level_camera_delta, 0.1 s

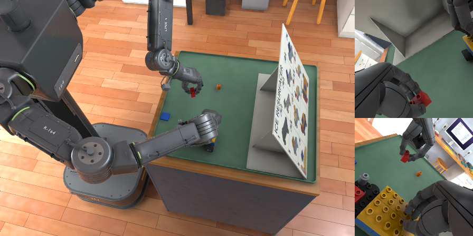R 16 867 484, 1 100 1, 26 -1 96, 8, tips 12 29 104, 21 49 105, 5 50 105, -8 33 55, -18 33 50. L -27 864 639, 1 100 1, -99 1 -12, 11, tips 13 -26 104, 20 -49 105, 5 -49 105, -8 -35 47, -18 -35 43. Base. Camera 958, -8 85 52, 100 10 0

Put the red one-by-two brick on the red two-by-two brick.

R500501500500500500501t500500500i500500500m500501501r500500501l500500500 L475481436499520501489t502484494i499509497m500508496r500501501l500500500 B500500500
